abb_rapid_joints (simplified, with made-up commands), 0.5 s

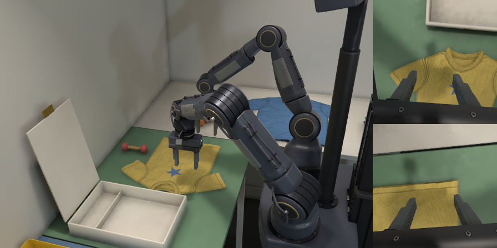R joints 3 27 -7 100 -21 51 -86, 460 -294 84, 0 0 -100, -100 0 0, 64. L joints -20 39 14 93 -29 63 -42, 452 15 131, 1 0 -100, 100 0 1, 61. Torso joints 474. Base. Camera 67 1131 984, 28 -82 -50, -95 -30 -3
T_ROB_R: MoveAbsJ [2.7,27.5,-7.4,100.2,-21.1,51.2,-86.1], v10, fine, tool0;
T_ROB_R: g_MoveTo 64.3;
T_ROB_L: MoveAbsJ [-19.8,39.2,13.7,92.7,-29.2,62.7,-42.3], v10, fine, tool0;
T_ROB_L: g_MoveTo 61.4;
Set_torso [473.8];
Set_base [0.0,0.0,0.0];

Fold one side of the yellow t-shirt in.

T_ROB_R: MoveAbsJ [3.8,32.0,-8.1,101.4,-22.4,45.2,-85.0], v80, fine, tool0;
T_ROB_R: g_MoveTo 44.1;
T_ROB_L: MoveAbsJ [-19.0,48.3,10.6,93.9,-33.0,52.7,-39.8], v200, fine, tool0;
T_ROB_L: g_MoveTo 44.0;
Set_base [0.0,-0.1,0.0];
